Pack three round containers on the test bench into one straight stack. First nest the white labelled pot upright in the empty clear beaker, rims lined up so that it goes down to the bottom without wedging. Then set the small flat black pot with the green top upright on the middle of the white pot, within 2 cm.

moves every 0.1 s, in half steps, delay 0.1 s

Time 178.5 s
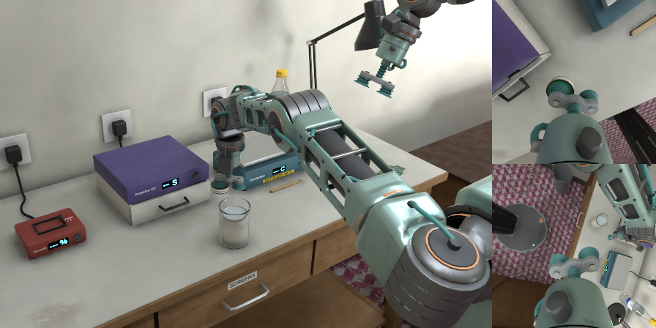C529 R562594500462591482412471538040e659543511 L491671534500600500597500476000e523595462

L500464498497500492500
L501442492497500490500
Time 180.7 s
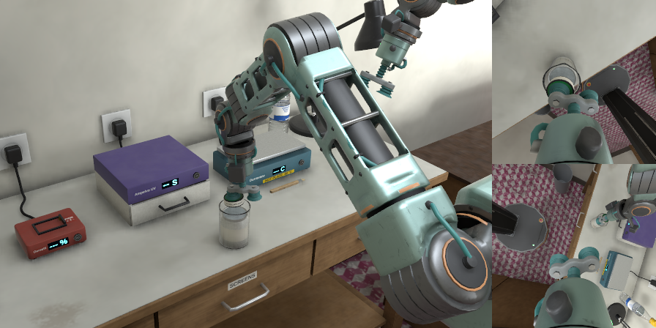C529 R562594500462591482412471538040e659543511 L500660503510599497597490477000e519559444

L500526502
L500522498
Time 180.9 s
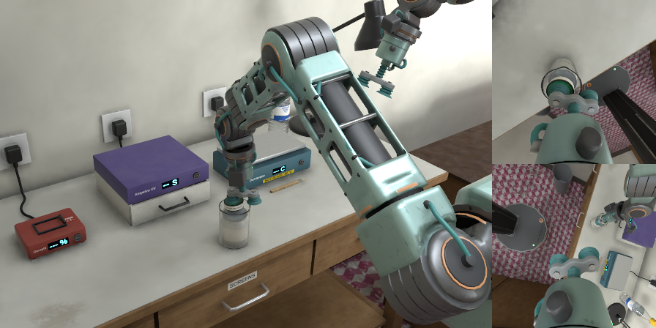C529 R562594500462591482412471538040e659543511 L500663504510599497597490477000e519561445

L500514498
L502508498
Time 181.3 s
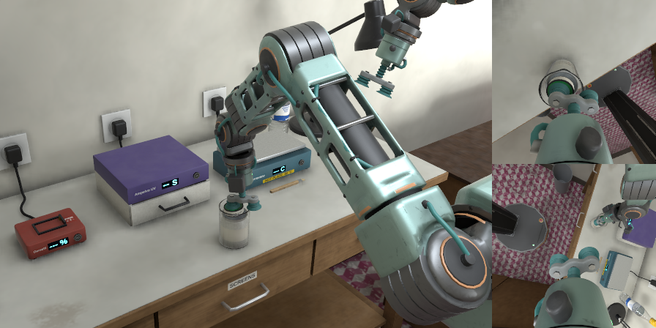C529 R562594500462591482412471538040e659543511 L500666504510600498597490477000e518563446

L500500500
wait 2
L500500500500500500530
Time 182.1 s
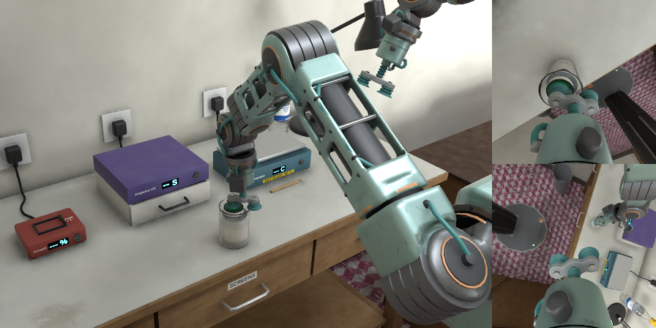C529 R562594500462591482412471538040e659543511 L500666504508600498597491477040e519563446

hold
hold
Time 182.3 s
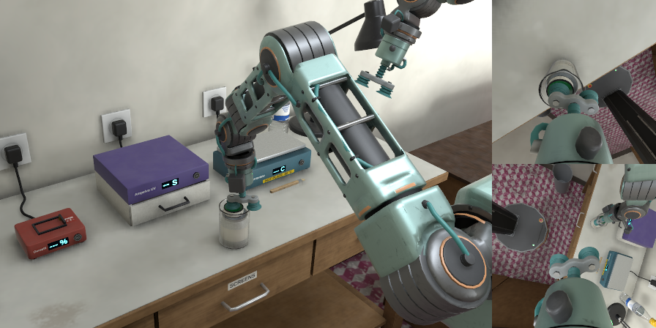C529 R562594500462591482412471538040e659543511 L500666504509600498597490477040e518563446

L500498500
L500490500
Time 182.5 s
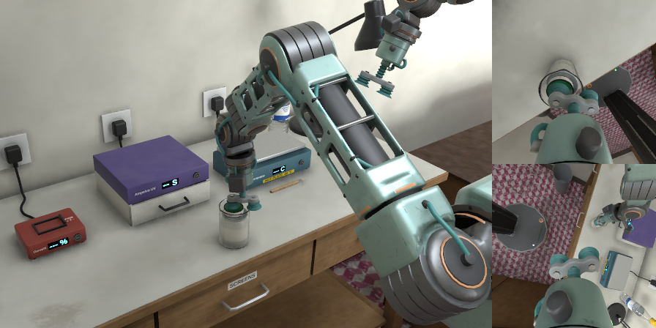C529 R562594500462591482412471538040e659543511 L500666504510600498597490477040e518563446

L500476500
L499458494502500502500
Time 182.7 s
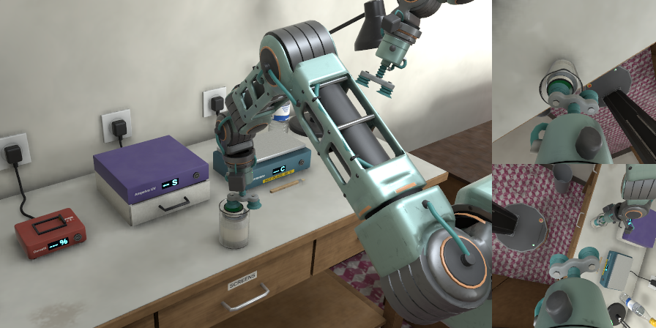C529 R562594500462591482412471538040e659543511 L500664504510599498597490477040e518563446

L499436486509500507500
L496426474515500513500
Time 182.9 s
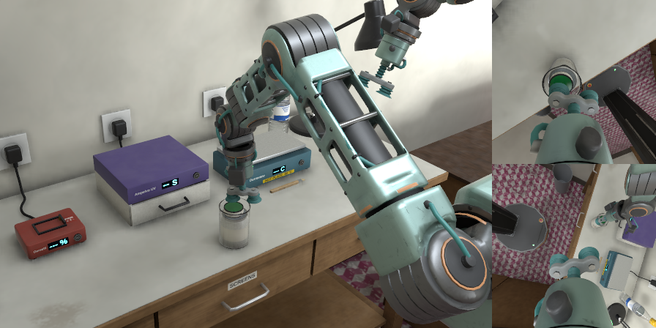C529 R562594500462591482412471538040e659543511 L499659503508600499597492477040e519560444

L494430458522500518500e532420439
L491442447526498522500
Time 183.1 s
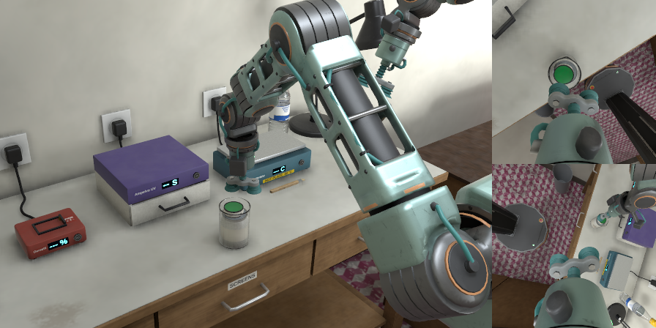C529 R562594500462591482412471538040e659543511 L499651500503600506597499476040e521552439

L488452441528498523500
L488462437528498523500
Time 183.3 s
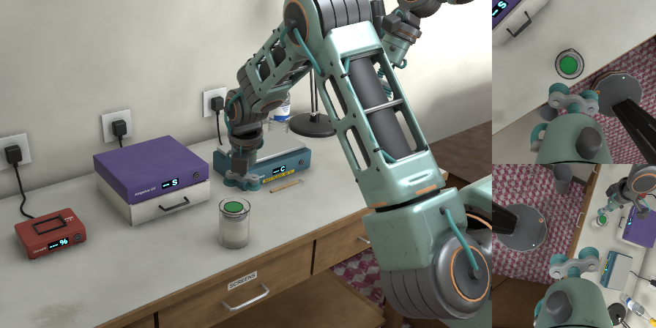C529 R562594500462591482412471538040e659543511 L498645494494599516597509477040e525544432

L485468431526498524500
L488474433522498520500
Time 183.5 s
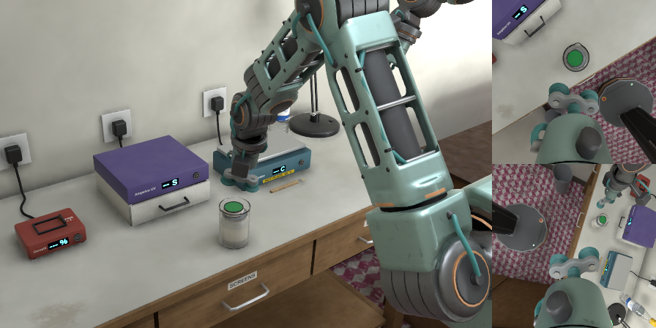C529 R562594500462591482412471538040e659543511 L497641487485595526596520479040e527537424

L491482445515500513500
L492488463509500507500
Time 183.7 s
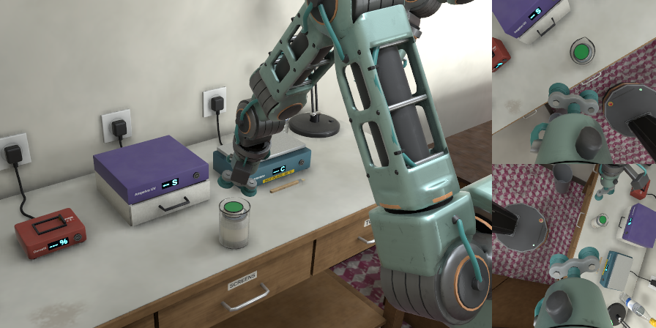C529 R562594500462591482412471538040e659543511 L496639480479592534594529482040e530533416

hold
hold
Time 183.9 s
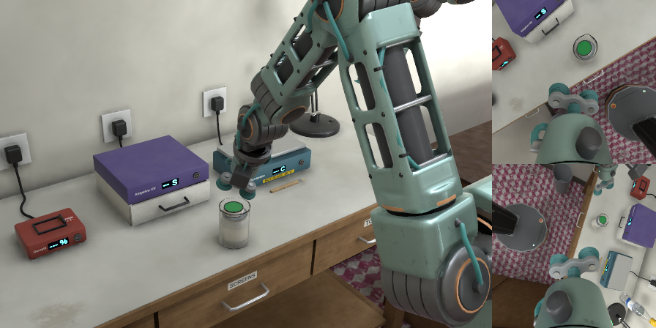C529 R562594500462591482412471538040e659543511 L495638476477590536593531482040e530531412

hold
hold
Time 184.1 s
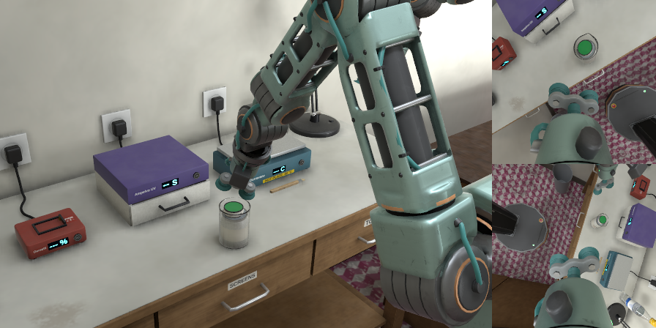C529 R562594500462591482412471538040e659543511 L495638477477591536593531482040e530530412

hold
hold
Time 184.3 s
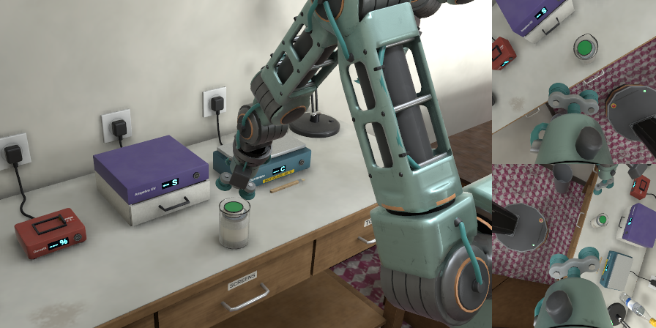C529 R562594500462591482412471538040e659543511 L495638477477591536593531482040e530530412

hold
hold
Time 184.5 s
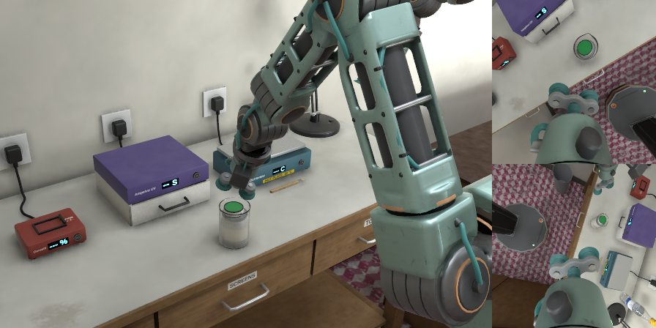C529 R562594500462591482412471538040e659543511 L495638476477591536593531482040e530530412

hold
hold
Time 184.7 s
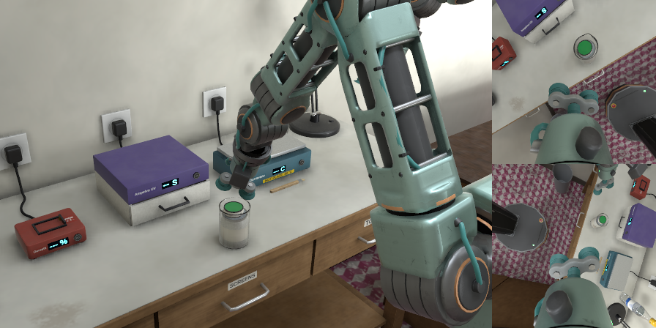C529 R562594500462591482412471538040e659543511 L495638477477591536593531482040e530531412

hold
hold
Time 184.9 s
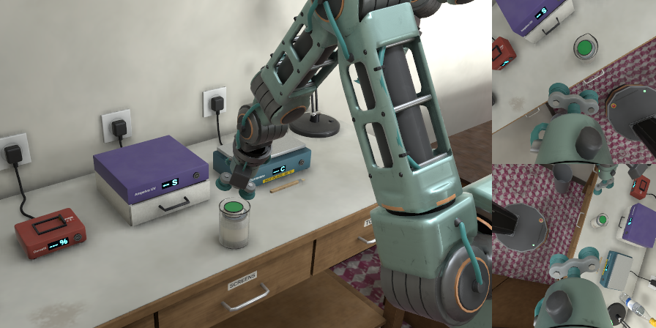C529 R562594500462591482412471538040e659543511 L495638477477591536593531482040e530531412

hold
hold
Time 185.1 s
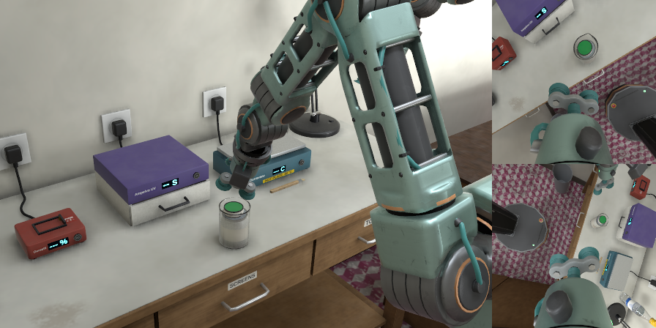C529 R562594500462591482412471538040e659543511 L495638477477591536593531482040e530531412

done
